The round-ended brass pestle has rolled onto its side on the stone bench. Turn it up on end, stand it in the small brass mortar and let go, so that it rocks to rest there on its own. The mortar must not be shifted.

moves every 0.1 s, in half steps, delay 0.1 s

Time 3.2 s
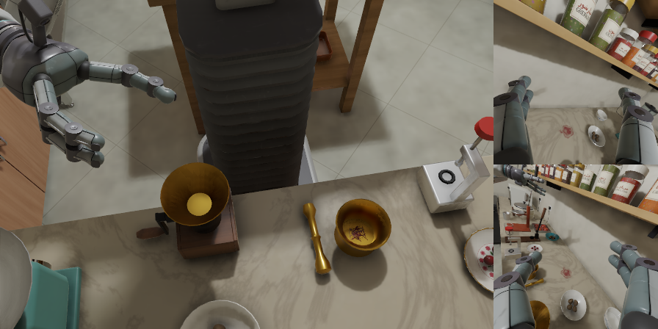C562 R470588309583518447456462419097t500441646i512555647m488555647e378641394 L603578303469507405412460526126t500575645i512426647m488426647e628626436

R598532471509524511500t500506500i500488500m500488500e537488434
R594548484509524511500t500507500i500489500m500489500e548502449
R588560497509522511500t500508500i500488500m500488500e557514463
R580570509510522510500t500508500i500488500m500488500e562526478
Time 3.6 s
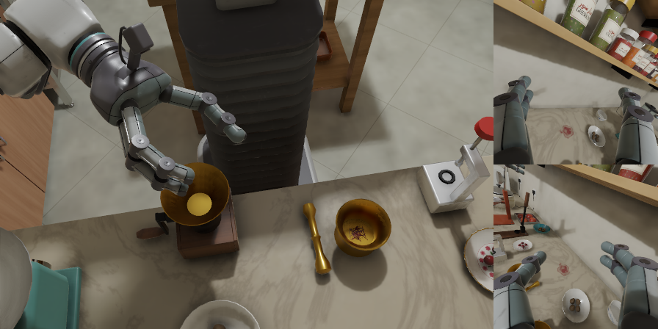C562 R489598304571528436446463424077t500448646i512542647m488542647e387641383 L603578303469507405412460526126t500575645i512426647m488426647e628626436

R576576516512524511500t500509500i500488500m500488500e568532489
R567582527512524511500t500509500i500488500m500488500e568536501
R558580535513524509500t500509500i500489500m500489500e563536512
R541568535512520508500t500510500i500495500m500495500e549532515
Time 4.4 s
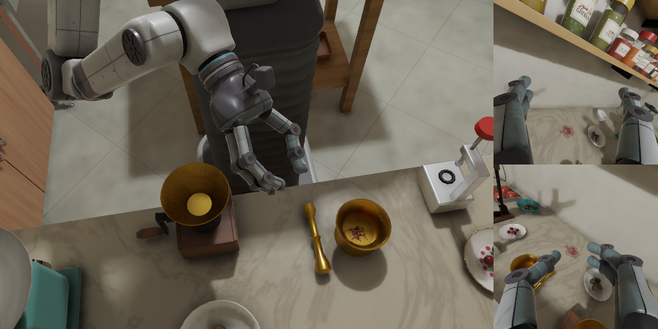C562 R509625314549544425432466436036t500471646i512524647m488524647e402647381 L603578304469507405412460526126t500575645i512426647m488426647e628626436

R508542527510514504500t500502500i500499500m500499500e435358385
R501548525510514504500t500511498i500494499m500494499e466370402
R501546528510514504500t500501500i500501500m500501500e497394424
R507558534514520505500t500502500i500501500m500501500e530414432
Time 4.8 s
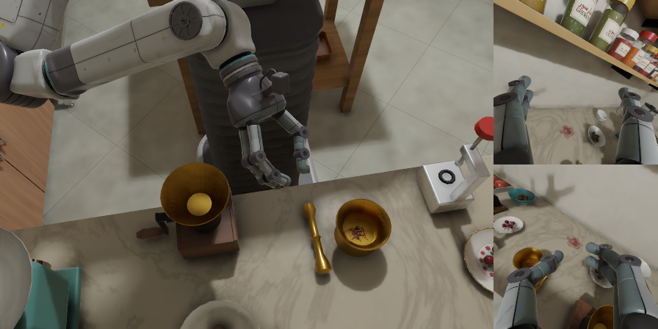C562 R510635319540550423426467441028t500476645i512521646m488521646e393622361 L603578303469507405412460526126t500575645i512426647m488426647e628626436

R511574541519526506500e559438440
R513592539520530508500e578470455
R515596531521532506500e581506475
R521596522523532505500e586510482
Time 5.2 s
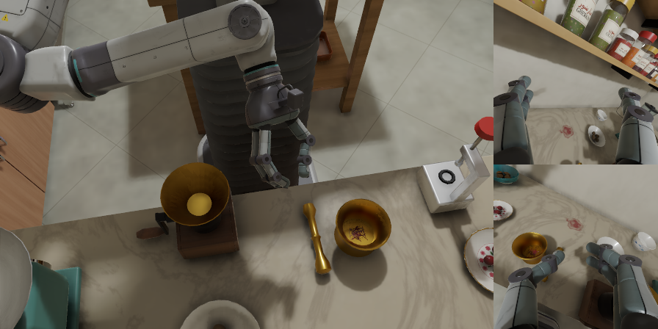C562 R513653326521561423417471453032t500475645i512523646m488523646e407615352 L603578303469507405412460526126t500575645i512426647m488426647e628626436

R525598515523532505500e589500482
R526594505521530504500e587486480
R525588496520528502500e583478482
R521580489514518500500e567476486
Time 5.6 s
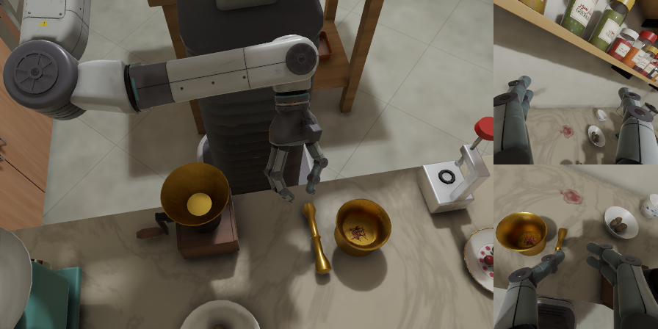C562 R518673327504572431409474468032t500475645i512524646m488524646e424613348 L603578303469507405412460526126t500575645i512426647m488426647e628626436

R516574485508510500500e555478491
R511562485e544482494
R508552486e537484496
R505534489e527488498
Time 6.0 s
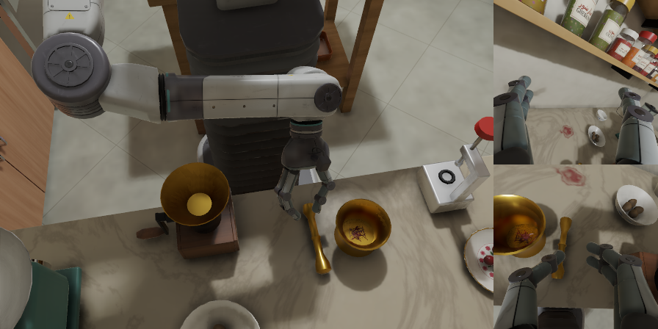C562 R521687324500574433407475472032t500475645i512524646m488524646e434609347 L603578303469507405412460526126t500575645i512426647m488426647e628626436

R503520494e518490498
R501508499e513494498
hold
hold
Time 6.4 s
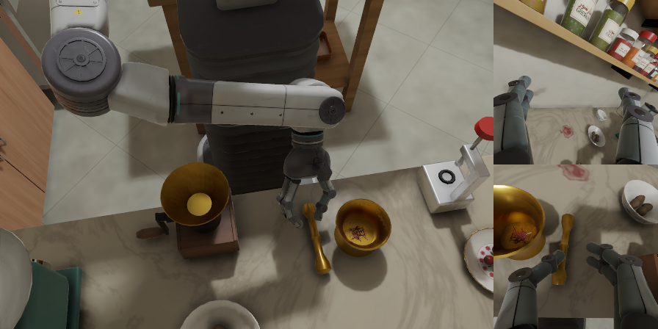C562 R522691323501574433407475472032t500475645i512524646m488524646e437607347 L603578303469507405412460526126t500575645i512426647m488426647e628626436

hold
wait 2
R496494504
hold
hold
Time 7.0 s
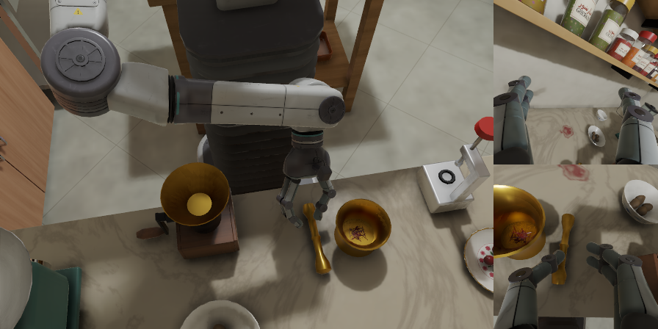C562 R521690323501574433407475471032t500475645i512524646m488524646e436607346 L603578303469507405412460526126t500575645i512426647m488426647e628626436

hold
R500502497
R504508496
R508518491499502499500
R511524488e526502505
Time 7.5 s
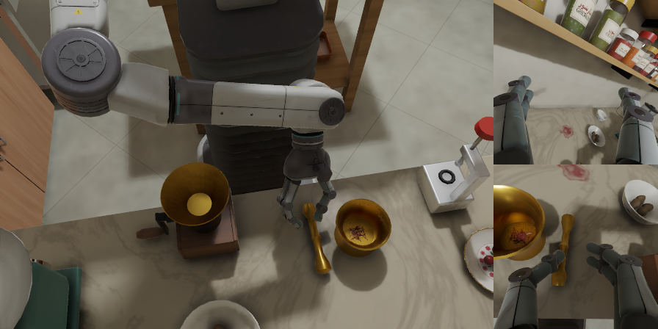C562 R522692322501574433407475472032t500475645i512524646m488524646e438608347 L603578303469507405412460526126t500575645i512426647m488426647e628626436

R512524487e534492502
R514520485e530494503
R511520491
R508516491
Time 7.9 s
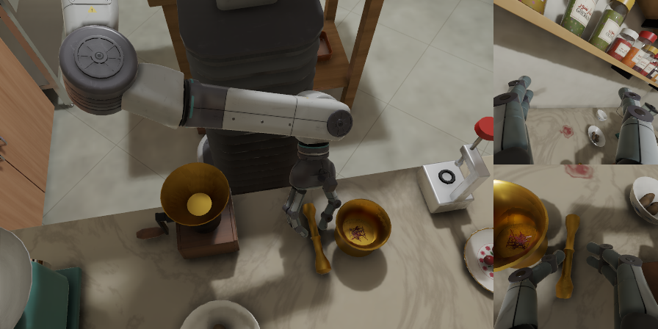C562 R525697319500574433407475473032t500475645i512524646m488524646e443608348 L603578303469507405412460526126t500575645i512426647m488426647e628626436

R505514494
R503512494
R500510497
R500510500
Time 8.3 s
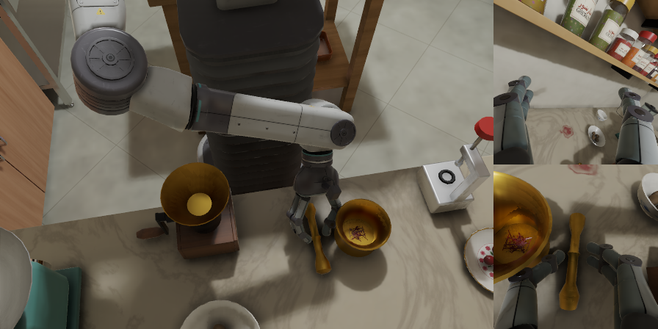C562 R527701318500574433407475472032t500475645i512524646m488524646e445610349 L603578303469507405412460526126t500575645i512426647m488426647e628626436

R499506501
R499504501
hold
hold
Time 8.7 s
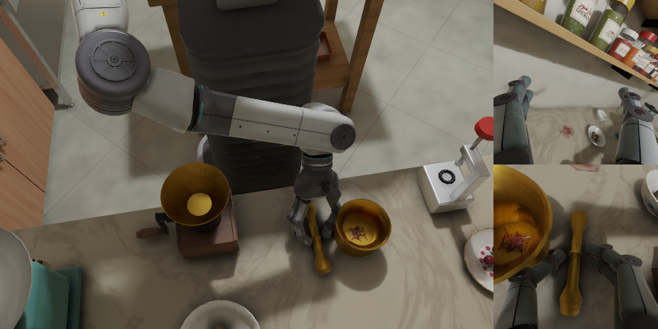C562 R527702317501574433407476472031t500476645i512524646m488524646e445611349 L603578303469507405412460526126t500575645i512426647m488426647e628626436

hold
R499500501
R499502501t500502500i500498500m500498500
Rt500504500i500495500m500495500
hold
Rt500504500i500495500m500495500
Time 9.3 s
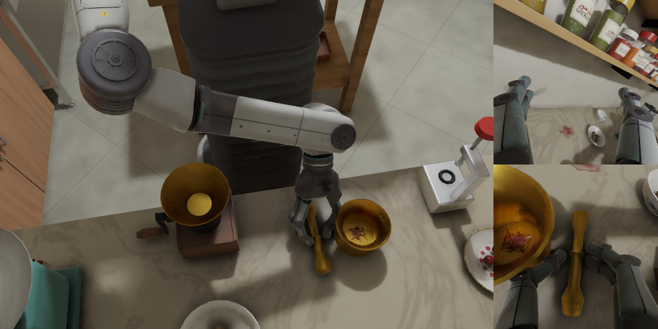C562 R527702318501574433407476472025t500479645i512520646m488520646e445611349 L603578303469507405412460526126t500575645i512426647m488426647e628626436

Rt500504500i500495500m500495500
Ri500495500m500495500
Rt500504500i500495500m500495500
Rt500504501i500495500m500495500
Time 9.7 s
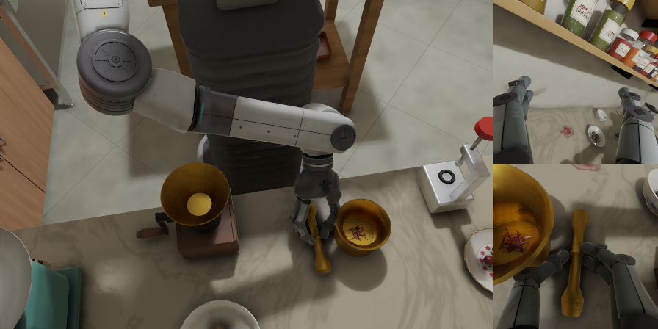C562 R527703317501574433407476472016t500483645i512516647m488515647e445611349 L603578303469507405412460526126t500575645i512426647m488426647e628626436

Ri500501500m500495500
Rt500498500i500501500m500495500
Rt500501499i500498499m500499499
Rt500511496i500490497m500493497
Rt500520491i500483493m500486493
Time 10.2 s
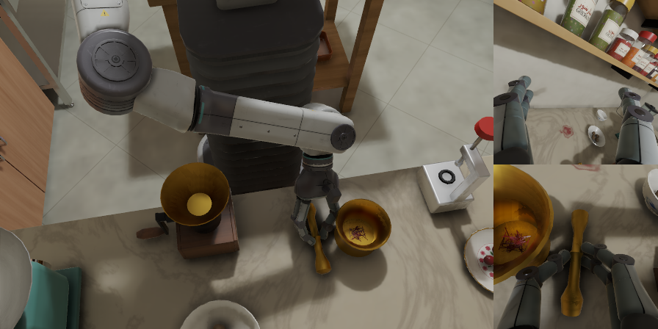C562 R527703318501574433407476472014t500483645i512515647m488512647e445611349 L603578303469507405412460526126t500575645i512426647m488426647e628626436

Rt500526487i500479491m500482491
Rt500521489i500481492m500483492
Rt500516493i500485494m500487494
Rt500515493
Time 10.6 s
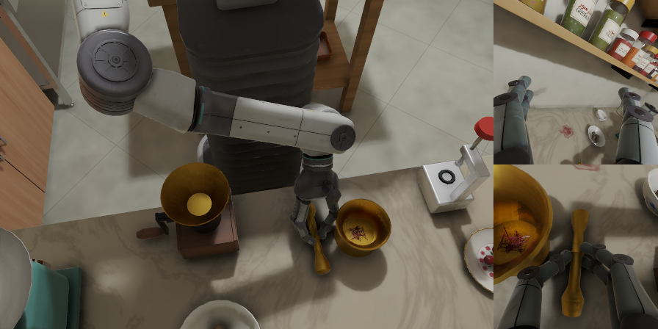C562 R527703317500574433407475472009t500487644i512514646m488511646e445611349 L603578303469507405412460526126t500575645i512426647m488426647e628626436

hold
hold
R495490506
R492482512
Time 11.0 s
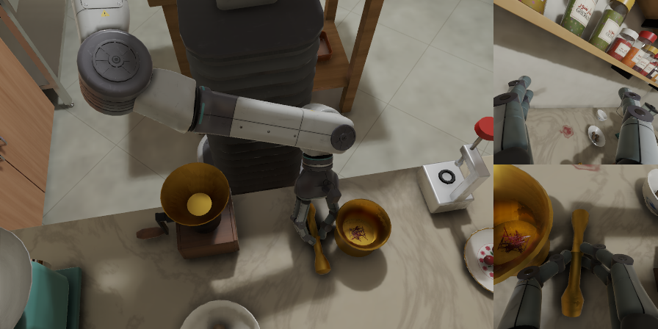C562 R527703318500574433407475472009t500486645i512514646m488511646e445611349 L603578303469507405412460526126t500575645i512426647m488426647e628626436

R485462519500504494500
R481448526500510486500
R484446520503526465500t500517492m500487494
R492454512505542445500t500519491i500484493m500485494
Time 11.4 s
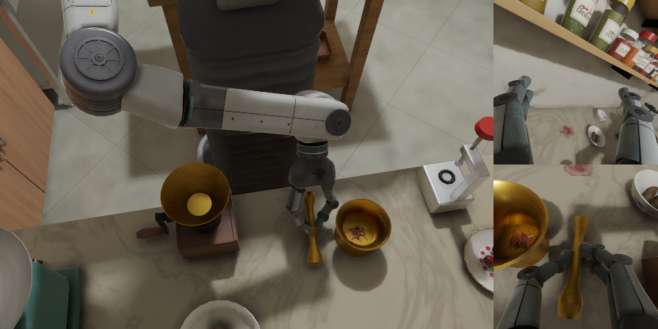C562 R524694322504574433403488480008t500486644i512513646m488510645e438608347 L603578303469507405412460526126t500575645i512426647m488426647e628626436

R496460504508550436500t500521489i500482492m500484493
R500460503511552433500t500522488i500481491m500483492
R500460500515552434500
R501458499516552433500t500522489
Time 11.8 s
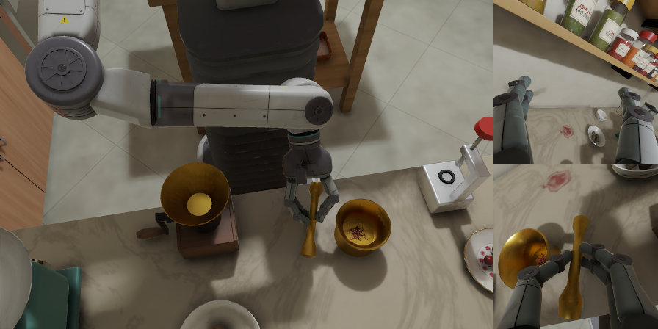C562 R525686322515576436407533518008t500487644i512513646m488510646e426613349 L603578303469507405412460526126t500575645i512426647m488426647e628626436

R501460499519550436500
R503460497522552436500
R504460496525552438500
R506460497528552441500
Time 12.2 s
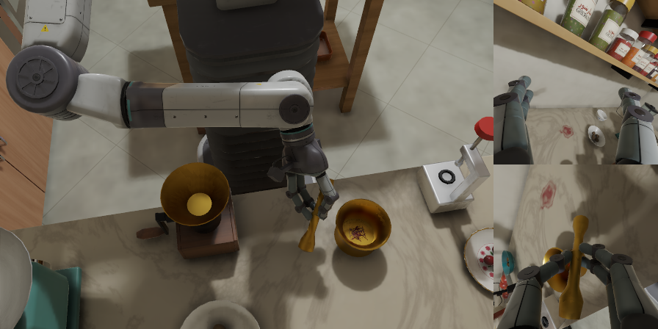C562 R526679321527576441443562554007t500487644i512513646m488510646e417620353 L603578303469507405412460526126t500575645i512426647m488426647e628626436

R504460496532554442500
R506460497534554444500
R507460493536554444500e485530522
R508464494536552446500e492528520
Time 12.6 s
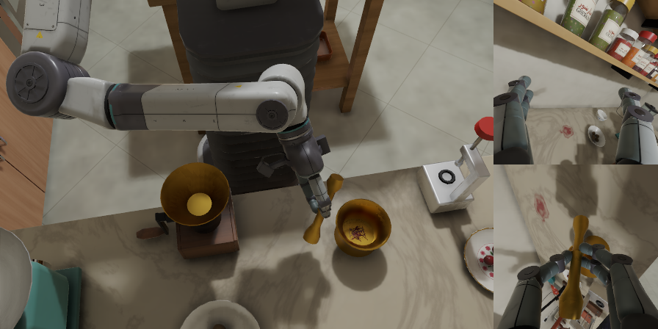C562 R528671320536577448496557582007t500487644i512513646m488510646e412627358 L603578303469507405412460526126t500575645i512426647m488426647e628626436

R510464493538552451500
R512466493538550453500
R512470493536544462500
R508478494530536471500
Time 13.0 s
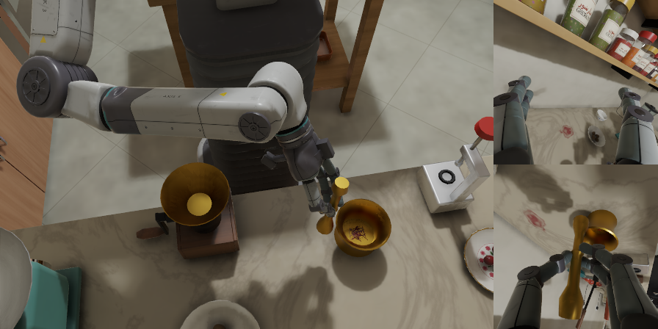C562 R531665318544578455541528587007t500487644i512513646m488510646e413633362 L603578303469507405412460526126t500575645i512426647m488426647e628626436

R506482497519524480500
R501488499511514488500
R499492501505506494500
hold
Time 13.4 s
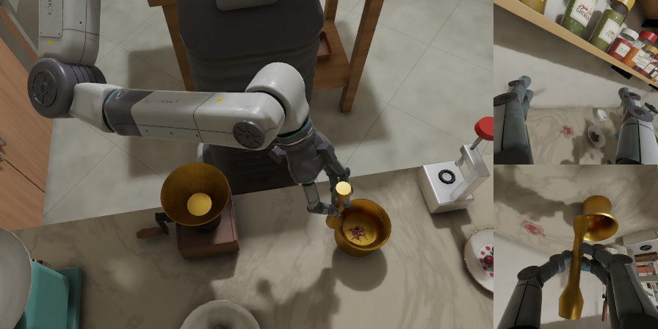C562 R532663318546578458554514583007t500487644i512513646m488510646e414635363 L603578303469507405412460526126t500575645i512426647m488426647e628626436

hold
R509496503
R523496502
R544496503500500503500
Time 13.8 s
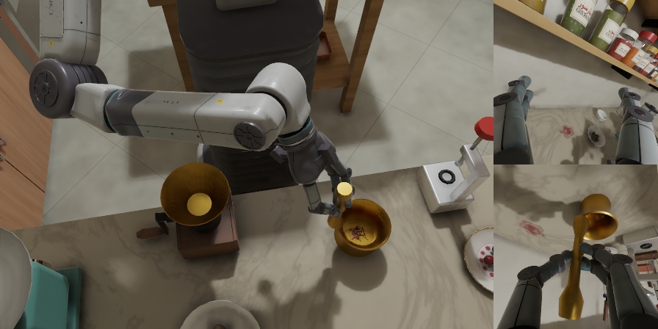C562 R534663318546578458554513583007t500487644i512513646m488510646e416635363 L603578303469507405412460526126t500575645i512426647m488426647e628626436

R558498502502500504500
R567510502502500504500
R557528501502500504500
R537546502
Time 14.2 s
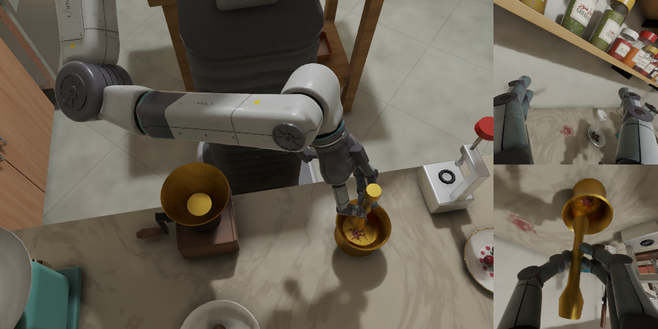C562 R547667318544580459553514583007t500487644i512513646m488510646e430635362 L603578303469507405412460526126t500575645i512426647m488426647e628626436

R514556502
R500556503 L494494503500500500500
R496546504
R497534503
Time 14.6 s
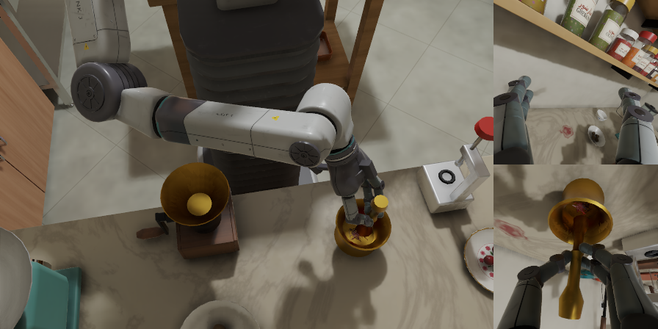C562 R549678318543580459553514583007t500487644i512513646m488510646e432638364 L603578303469507405412459526126t500575645i512426647m488426647e628626436

R499524501 L497498503
R499516501t500521489i500480490
R497510503
R497506503
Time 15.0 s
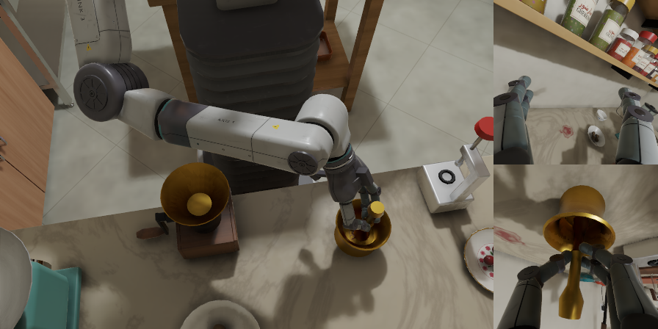C562 R549683317543580459553514583007t500487644i512513646m488510646e432639366 L603578303469507405412459526126t500575645i512426647m488426647e628626436

hold
R497498503
R497496503
hold
hold
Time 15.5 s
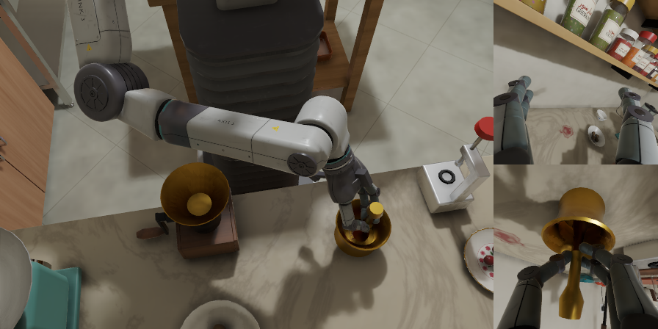C562 R549684318543580459553514583007t500487644i512513646m488510646e432640366 L603578303469507405412459526126t500575645i512426647m488426647e628626436

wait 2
R497498503
R497500503
R496504502
R497496503
hold
R499496501
hold
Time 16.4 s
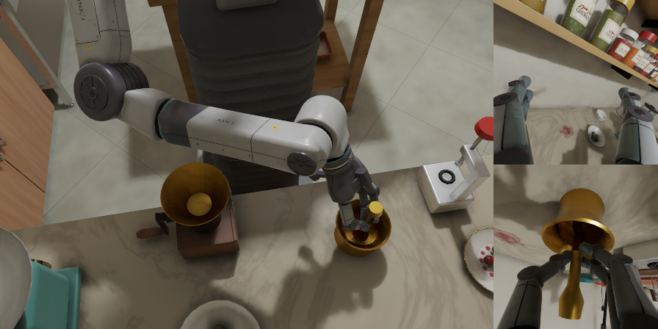C562 R549684318543580459553514583007t500487644i512513646m488510646e432640366 L603578303469507405412459526126t500575645i512426647m488426647e628626436

hold
hold
R497496500t500514494i500486494m500489495
Rt500503499i500497499m500497499
Rt500499500i500501500m500501500
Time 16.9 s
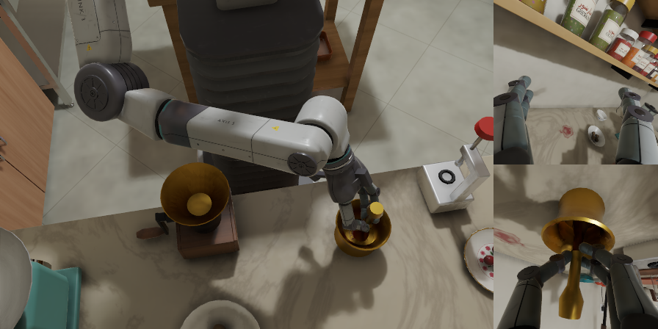C562 R549684318543580459553514583008t500486645i512513646m488511646e432640366 L603578303469507405412459526126t500575645i512426647m488426647e628626436

Rt500499500i500502500m500501500
Rt500499500i500502500m500502500
Rt500498500i500502500m500502500
Rt500493500i500507500m500509500
Rt500489500i500510500m500513500
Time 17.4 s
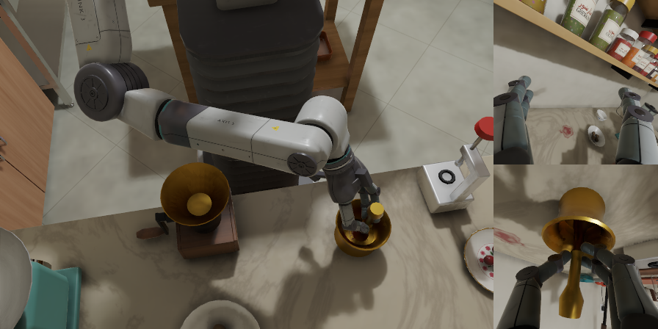C562 R549684318543580459553514583014t500484645i512516646m488514646e432640366 L603578303469507405412459526126t500575645i512426647m488426647e628626436

Rt500492500i500508500m500510500
Ri500504500m500505500
R497496503
R495492506
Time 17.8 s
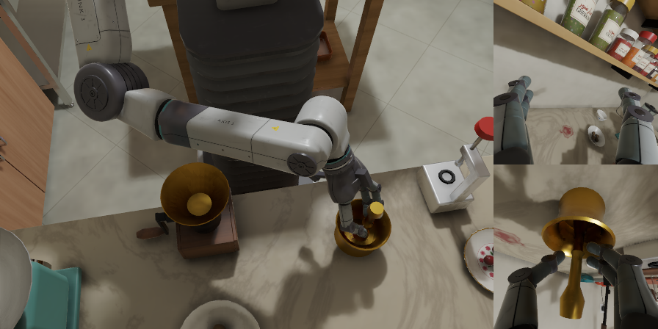C562 R549684317543580459553514583032t500475645i512524647m488524646e432640366 L603578303469507405412459526126t500575645i512426647m488426647e628626436

R492486509
R485476513
R479466519t500495500i500505500m500505500
R472456524t500489500i500510500m500511500
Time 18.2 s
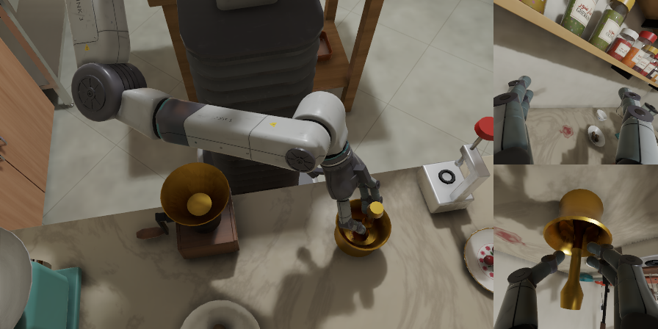C562 R547681319543580459553514583032t500475645i512524647m488524646e429639366 L603578303469507405412459526126t500575645i512426647m488426647e628626436

R467452529t500485500i500515500m500516500
R460450537t500485500i500515500m500515500
R456452544
R451452547
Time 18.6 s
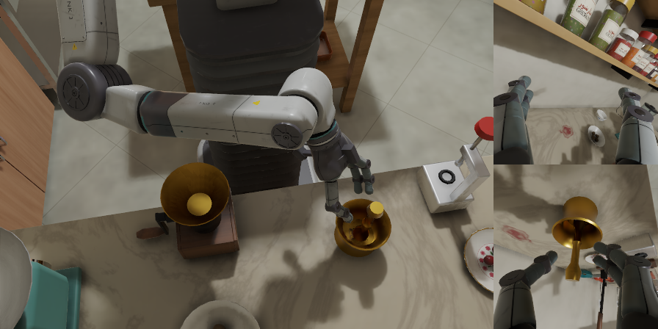C562 R540671326544580459553514583063t500459645i512539647m488539646e421639365 L603578303469507405412459526126t500575645i512426647m488426647e628626436

R449454548
R452458545
R459466538
R471476528
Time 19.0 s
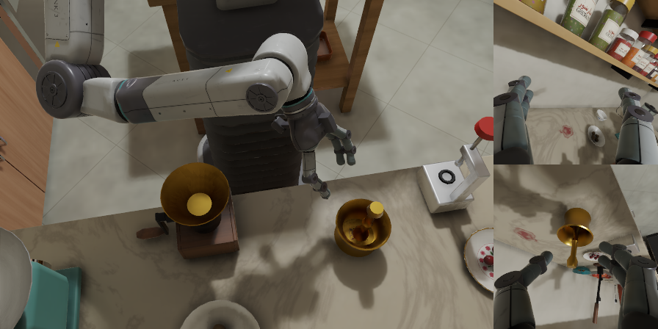C562 R531663335544580459553514583069t500456645i512542647m488542646e413638366 L603578303469507405412459526126t500575645i512426647m488426647e628626436

R484484518
R492490509
hold
hold
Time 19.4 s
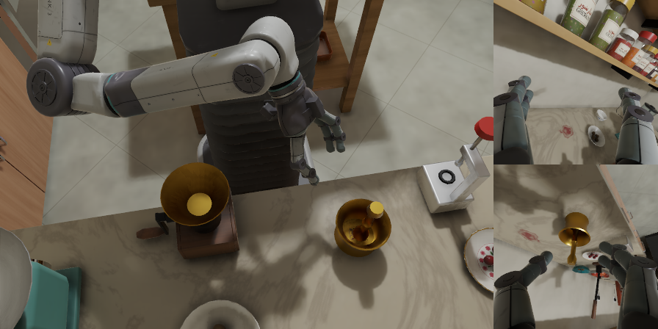C562 R528660338543580459553514583069t500456645i512542647m488542646e411638367 L603578303469507405412459526126t500575645i512426647m488426647e628626436

hold
hold
hold
hold
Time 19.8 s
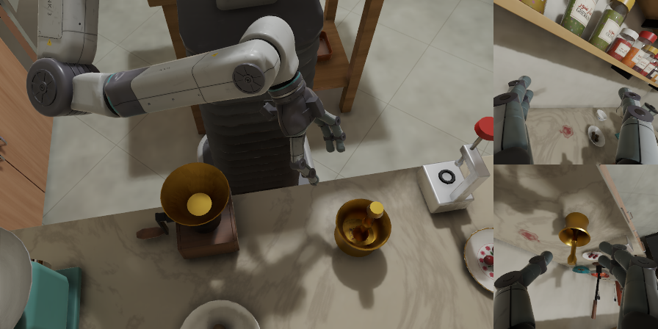C562 R528660338543580459553514583069t500456645i512542647m488542646e411638367 L603578303469507405412459526126t500575645i512426647m488426647e628626436

hold
hold
hold
hold
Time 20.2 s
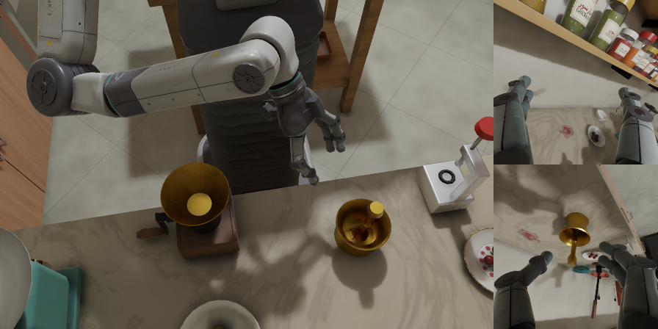C562 R528660338543580459553514583069t500456645i512542647m488542646e411638367 L603578303469507405412459526126t500575645i512426647m488426647e628626436

done
